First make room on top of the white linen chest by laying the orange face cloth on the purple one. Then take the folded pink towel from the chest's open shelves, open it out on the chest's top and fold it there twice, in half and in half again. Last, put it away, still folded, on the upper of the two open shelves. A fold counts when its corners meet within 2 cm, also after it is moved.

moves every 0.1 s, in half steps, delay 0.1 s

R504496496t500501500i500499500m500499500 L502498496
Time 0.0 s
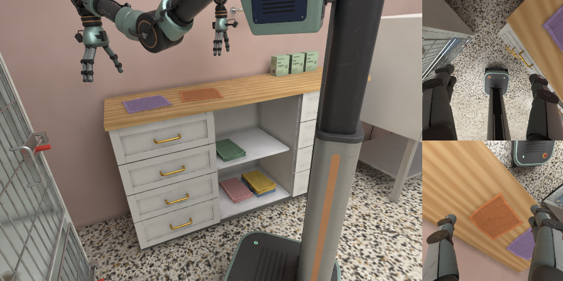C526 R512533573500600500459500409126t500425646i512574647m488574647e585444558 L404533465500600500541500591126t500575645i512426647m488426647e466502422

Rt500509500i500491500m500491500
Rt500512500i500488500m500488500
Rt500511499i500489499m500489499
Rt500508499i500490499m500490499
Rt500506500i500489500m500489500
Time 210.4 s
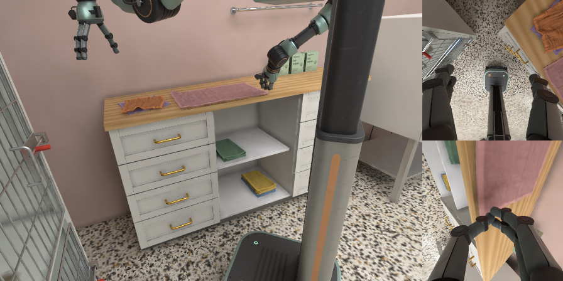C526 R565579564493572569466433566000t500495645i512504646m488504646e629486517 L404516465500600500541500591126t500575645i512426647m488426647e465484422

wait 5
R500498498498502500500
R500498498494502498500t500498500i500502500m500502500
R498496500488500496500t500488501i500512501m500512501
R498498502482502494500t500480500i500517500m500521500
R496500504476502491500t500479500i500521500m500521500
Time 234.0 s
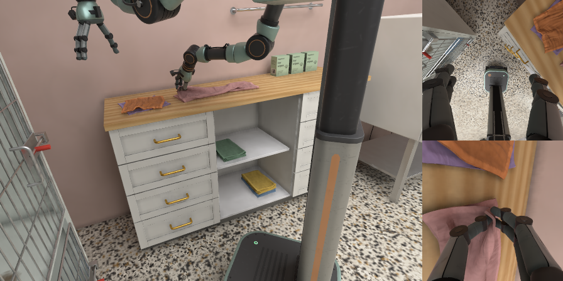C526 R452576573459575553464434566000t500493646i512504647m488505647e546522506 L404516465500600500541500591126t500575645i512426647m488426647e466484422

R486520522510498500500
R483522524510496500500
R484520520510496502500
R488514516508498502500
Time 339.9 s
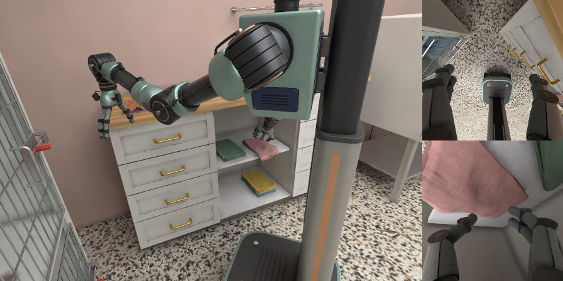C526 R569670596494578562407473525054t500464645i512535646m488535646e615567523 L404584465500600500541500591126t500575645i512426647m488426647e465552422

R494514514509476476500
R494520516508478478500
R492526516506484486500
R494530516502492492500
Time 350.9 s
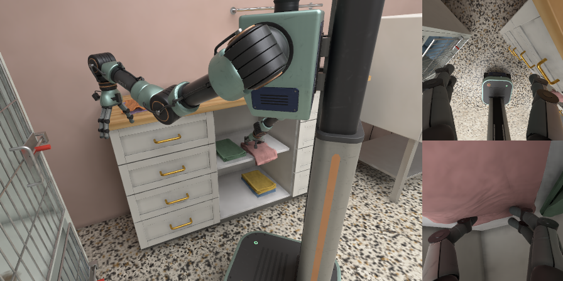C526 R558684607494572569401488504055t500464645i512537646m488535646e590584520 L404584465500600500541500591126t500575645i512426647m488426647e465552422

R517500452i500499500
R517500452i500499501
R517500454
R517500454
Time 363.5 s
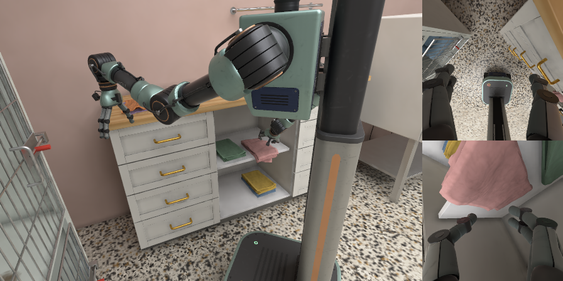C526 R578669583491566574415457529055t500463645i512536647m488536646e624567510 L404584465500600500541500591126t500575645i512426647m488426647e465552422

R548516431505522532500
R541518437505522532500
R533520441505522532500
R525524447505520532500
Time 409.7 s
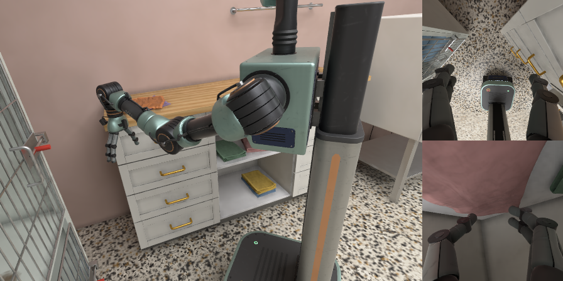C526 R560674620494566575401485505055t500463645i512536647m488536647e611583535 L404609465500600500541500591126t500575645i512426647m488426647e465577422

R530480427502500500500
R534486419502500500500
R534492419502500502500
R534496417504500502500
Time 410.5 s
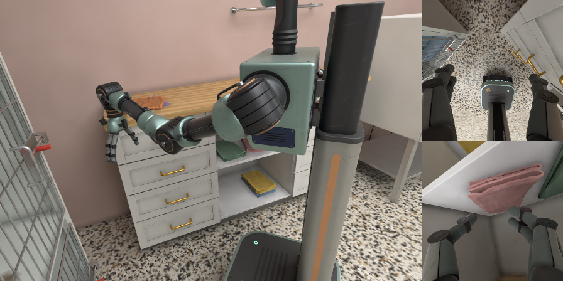C526 R573670587492561579402482503055t500463645i512536647m488536647e626572529 L404609465500600500541500591126t500575645i512426647m488426647e465577422

R515498466
R506498484502500500500
hold
hold
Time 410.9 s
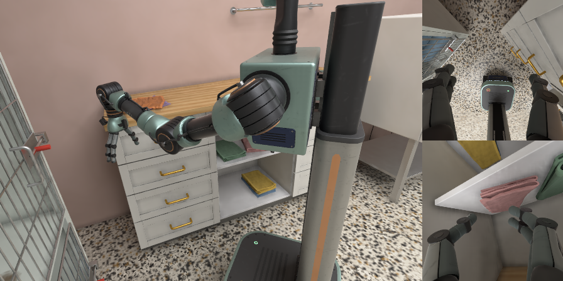C526 R575670581491559580402482503055t500463645i512536647m488536647e628573525 L404609465500600500541500591126t500575645i512426647m488426647e465577422

hold
R500498486t500496500i500504500m500504500
R499498468t500487500i500513500m500513500
R495500440498500500500t500480500i500521500m500520500
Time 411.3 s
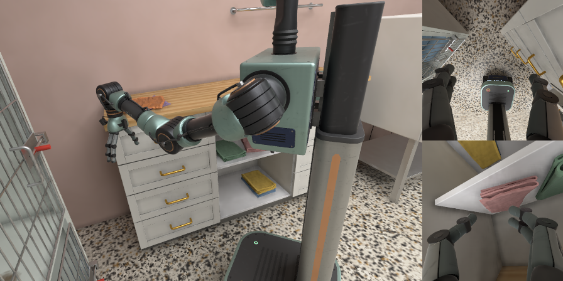C526 R575671579492559580402482503060t500461645i512538647m488538647e629574522 L404609465500600500541500591126t500575645i512426647m488426647e465577422

R492500416t500482500i500518500m500518500
R490498400498500500500
R488498392t500496500
R488500396498500498500
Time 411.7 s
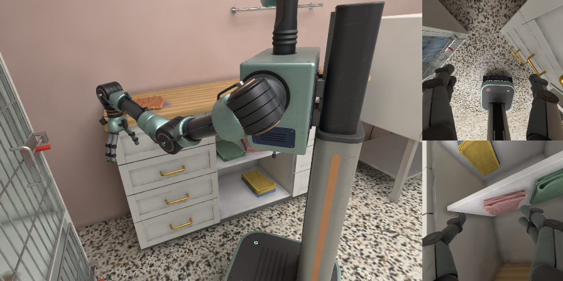C526 R574671561492560579402482503099t500441645i512557647m488557647e635581502 L404609465500600500541500591126t500575645i512426647m488426647e465577422

R490500408
R493498434498500500500
R497500460
R498500480
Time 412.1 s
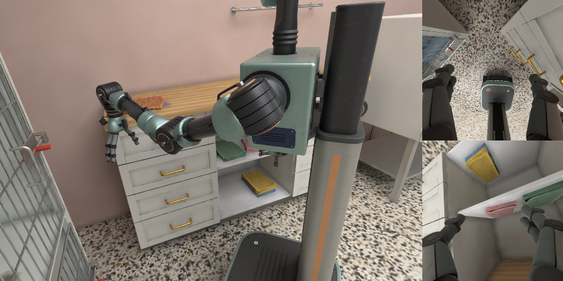C526 R572671543493561579402483504100t500441646i512558647m488558647e635585481 L404609465500600500541500591126t500575645i512426647m488426647e465577422

hold
hold
hold
hold
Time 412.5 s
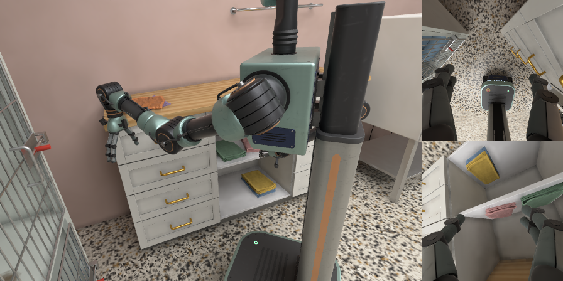C526 R572671542492561579402483504100t500441646i512558647m488558647e635585480 L404609465500600500541500591126t500575645i512426647m488426647e465577422

hold
hold
hold
hold
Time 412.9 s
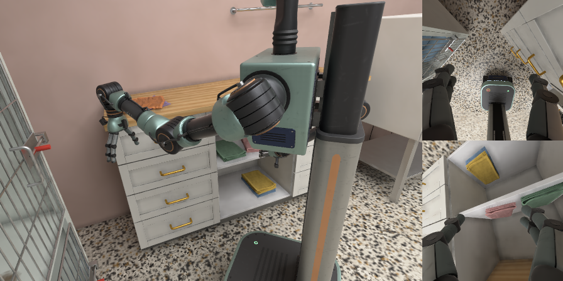C526 R572671542492561579402483504100t500441646i512558647m488558647e635585480 L404609465500600500541500591126t500575645i512426647m488426647e465577422

hold
hold
hold
hold
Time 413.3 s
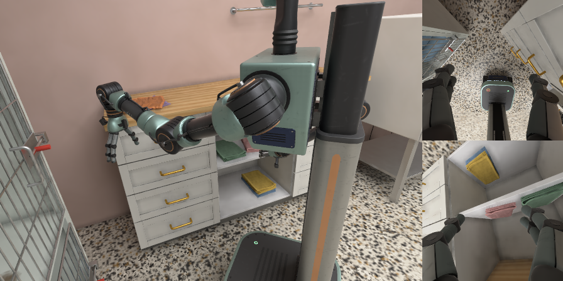C526 R572671542492561579402483504100t500441646i512558647m488558647e635585480 L404609465500600500541500591126t500575645i512426647m488426647e465577422

done
